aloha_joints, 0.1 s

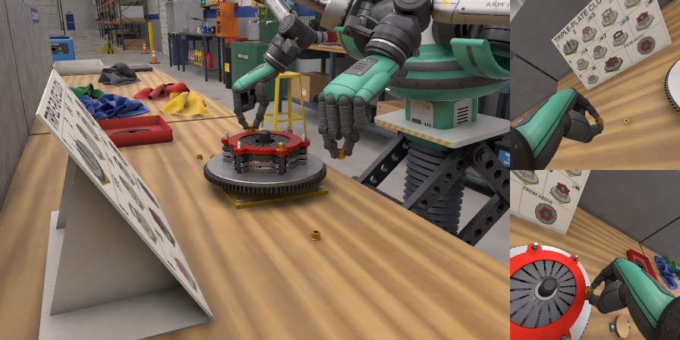R joints 125 34 -118 125 68 -82 117, 447 -87 119, -1 1 -100, 92 -40 -1, 1, tips 13 35 124, 16 57 125, 7 45 62, -10 43 56, -22 42 51. L joints 115 86 -101 134 63 -73 62, 447 287 160, 0 -1 -100, -98 -17 0, 1, tips 15 -35 124, 16 -58 125, 7 -45 63, -10 -43 56, -22 -42 51. Torso joints 231. Base. Camera 796 821 342, -35 -88 -32, -93 37 -1
[1.999, 1.501, -1.771, 2.336, 1.092, -1.275, 1.086, 0.01, 0.015, -0.035, 0.124, 0.016, -0.058, 0.125, 0.007, -0.045, 0.063, -0.010, -0.043, 0.056, -0.022, -0.042, 0.051, 2.186, 0.587, -2.057, 2.190, 1.178, -1.427, 2.039, 0.01, 0.013, 0.035, 0.124, 0.016, 0.057, 0.125, 0.007, 0.045, 0.062, -0.010, 0.043, 0.056, -0.022, 0.042, 0.051, 0.231, 0.000, 0.000, 0.000]

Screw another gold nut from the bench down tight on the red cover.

[1.996, 1.502, -1.774, 2.335, 1.090, -1.270, 1.085, 0.00, 0.017, -0.049, 0.120, 0.018, -0.045, 0.120, 0.007, -0.045, 0.063, -0.011, -0.042, 0.056, -0.021, -0.041, 0.051, 2.168, 0.497, -2.033, 2.111, 1.285, -1.542, 2.218, 0.00, 0.019, 0.049, 0.120, 0.019, 0.043, 0.119, 0.007, 0.045, 0.062, -0.010, 0.043, 0.056, -0.021, 0.042, 0.051, 0.232, 0.000, 0.000, 0.000]
